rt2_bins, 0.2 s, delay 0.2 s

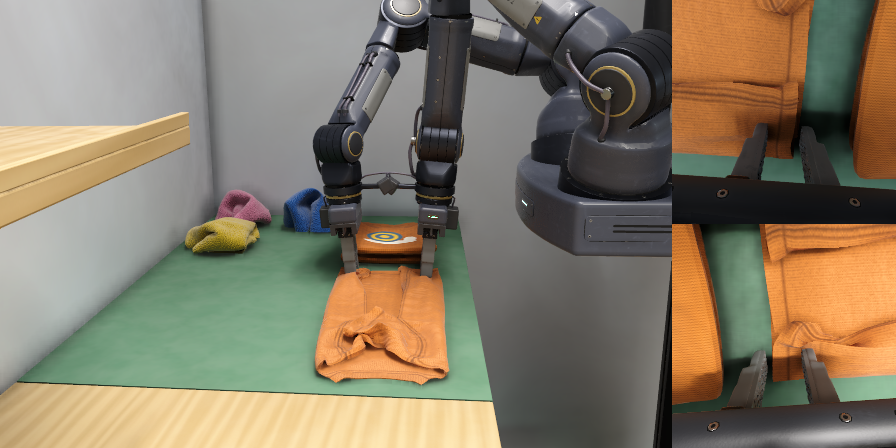R 472 0 797, -9 0 -100, 0 100 0, 32. L 337 4 798, 9 0 -100, 0 -100 0, 29. Base. Camera 345 1224 1192, 12 -96 -25, -99 -12 -2

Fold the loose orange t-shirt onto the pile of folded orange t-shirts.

0 128 128 128 128 128 127 181 128 128 127 128 128 128 187 128 128 128
